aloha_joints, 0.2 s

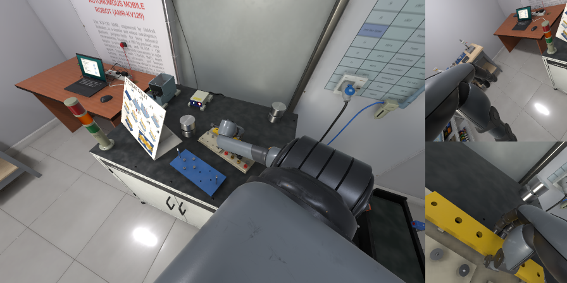R joints -5 43 -14 80 3 -73 103, 421 -580 30, 0 -2 -100, 4 -100 2, 39, tips 16 18 123, 26 73 125, 6 74 125, -13 42 57. L joints -1 93 49 120 98 -98 32, 429 392 634, 0 0 -100, -100 0 0, 96, tips 17 13 122, 29 -106 123, 6 -107 125, -18 -107 121. Torso joints 886. Base. Head -47 51. Camera 102 -56 755, 43 -46 -78, -73 -68 0
[-0.012, 1.625, 0.847, 2.088, 1.704, -1.712, 0.561, 1.00, 0.017, 0.013, 0.122, 0.029, -0.106, 0.123, 0.006, -0.107, 0.125, -0.018, -0.107, 0.121, -0.088, 0.750, -0.240, 1.396, 0.059, -1.273, 1.801, 0.41, 0.016, 0.018, 0.123, 0.026, 0.073, 0.125, 0.006, 0.074, 0.125, -0.013, 0.042, 0.057, 0.886, 0.000, 0.000, 0.000, -0.820, 0.891]

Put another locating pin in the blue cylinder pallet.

[-0.013, 1.622, 0.848, 2.089, 1.704, -1.713, 0.560, 1.00, 0.017, 0.013, 0.122, 0.029, -0.106, 0.123, 0.006, -0.107, 0.125, -0.018, -0.107, 0.121, -0.085, 0.754, -0.234, 1.386, 0.065, -1.264, 1.794, 0.25, 0.018, 0.034, 0.121, 0.025, 0.066, 0.124, 0.006, 0.066, 0.123, -0.013, 0.042, 0.056, 0.886, 0.000, 0.000, 0.000, -0.821, 0.889]
